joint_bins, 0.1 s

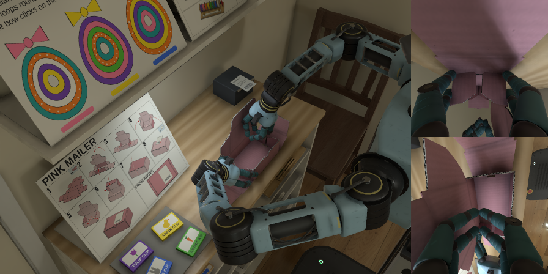R joints 86 22 -92 102 -108 82 89, 469 -4 120, 25 5 -97, -96 12 -24, 0, tips 19 -8 131, 19 8 131, -19 8 131, -19 -8 131. L joints 77 52 -107 95 -46 39 9, 458 96 30, -1 -75 -67, 100 -1 -1, 79, tips 19 47 133, 19 -48 134, -19 -57 133, -19 55 133. Torso joints 702. Base. Camera 46 809 1066, 41 -54 -73, -80 -60 -1

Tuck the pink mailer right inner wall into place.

128 126 128 121 128 127 123 1 128 127 127 128 129 128 128 129 127 128 127 128 128 128 128 128 128 128 128 146 128 128 128 128 128 128 128 128 128 128 128 128 128 128 128 128
